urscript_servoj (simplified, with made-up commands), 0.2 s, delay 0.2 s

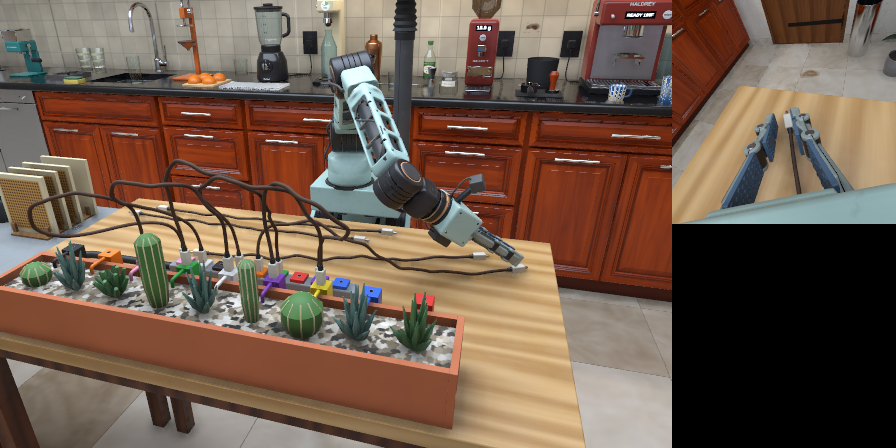R joints -15 50 14 71 47 72 67, 492 442 45, -37 72 -58, 89 46 0, 23. Torso joints 185. Base. Camera 1403 370 508, -87 -26 -42, -28 96 -2
servoj([-0.2621, 0.8664, 0.2413, 1.2341, 0.8202, 1.2521, 1.1731])
rq_move(213)
set_torso([0.185])
set_base([0.000, 0.000, 0.0000])

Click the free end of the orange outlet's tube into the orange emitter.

servoj([-0.2721, 0.9009, 0.2451, 1.2332, 0.8291, 1.2209, 1.1614])
